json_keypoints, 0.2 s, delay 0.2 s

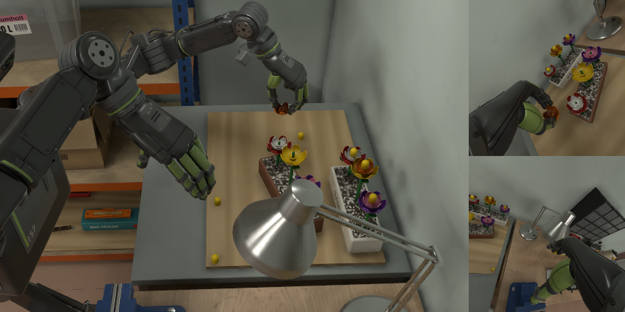R 402 -50 396, 0 0 -100, 97 -25 0, 96, tips 15 -12 123, 21 106 124, 4 106 125, -13 107 122, -28 104 102. L 563 372 207, -5 2 -100, -98 20 5, 24, tips 15 -26 125, 24 -64 126, 6 -65 126, -10 -41 60, -21 -41 53. Base. Camera 567 -610 998, -9 71 -70, 99 13 0
{"right": {"points": [401.0, -50.6, 515.7, 345.5, -35.4, 395.5, 457.7, -64.7, 395.9], "thumb": [15.0, -12.0, 123.1], "index": [21.1, 105.6, 124.2], "middle": [3.9, 106.3, 125.3], "ring": [-12.5, 106.7, 121.6], "little": [-28.2, 104.4, 102.2]}, "left": {"points": [569.0, 370.0, 327.0, 541.4, 376.5, 208.3, 584.4, 367.6, 206.0], "thumb": [14.9, -25.8, 124.9], "index": [23.6, -64.4, 126.0], "middle": [6.5, -65.1, 126.0], "ring": [-9.6, -41.3, 59.8], "little": [-21.2, -41.0, 53.5]}, "base": [0.0, 0.0, 0.000]}

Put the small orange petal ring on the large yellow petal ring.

{"right": {"points": [401.0, -50.5, 515.7, 345.4, -35.3, 395.5, 457.6, -64.6, 395.9]}, "left": {"points": [594.1, 285.8, 366.2, 572.8, 293.8, 247.5, 599.8, 283.6, 245.5], "thumb": [15.7, -34.2, 123.4], "index": [23.0, -61.0, 125.3], "middle": [6.4, -60.8, 124.7], "ring": [-9.6, -41.4, 59.7], "little": [-21.0, -41.1, 53.4]}, "base": [0.0, 0.1, 0.000]}
